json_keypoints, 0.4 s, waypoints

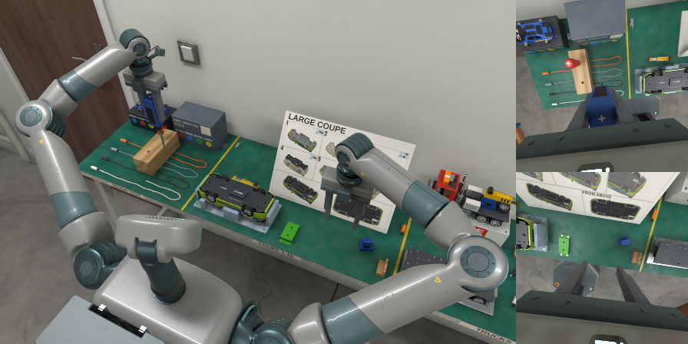R 483 -252 978, 0 0 -100, 0 -100 0, 70. L 568 429 1066, 0 -1 -100, 2 -100 1, 42. Base. Camera -214 -372 1880, 61 33 -72, 44 -90 -4
{"right": {"points": [483.3, -252.0, 1098.2, 483.1, -206.6, 978.3, 483.4, -297.0, 978.2]}, "left": {"points": [568.1, 430.4, 1185.9, 568.2, 398.5, 1066.1, 567.2, 460.3, 1065.6]}, "base": [0.0, 0.0, 0.000]}

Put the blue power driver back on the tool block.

{"right": {"points": [483.2, -252.2, 1098.0, 483.0, -206.7, 978.1, 483.3, -297.1, 977.9]}, "left": {"points": [577.5, 515.6, 1162.6, 577.7, 489.3, 1042.7, 577.7, 541.0, 1042.5]}}
